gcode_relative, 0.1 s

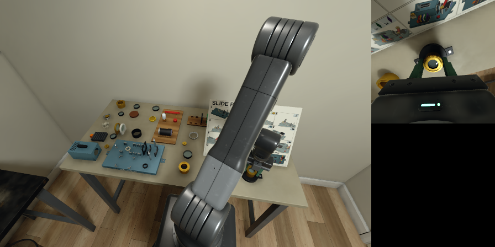R 359 -223 39, 0 0 -100, -27 -96 0, 47. Base. Camera -88 13 751, 70 12 -70, 17 -99 0

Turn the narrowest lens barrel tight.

G91 G1 X0.0 Y0.3 Z-0.1 A0.0 B0.0 C0.7 S57.1
